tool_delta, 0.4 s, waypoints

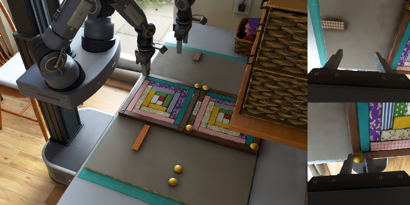R -41 919 1136, 0 100 0, -37 0 -93, 29. L 125 848 1231, 0 100 0, -37 0 -93, 79. Camera 1716, -1 70 71, 100 1 0

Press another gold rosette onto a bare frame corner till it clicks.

R500500505500500500471 L500500500500500500500
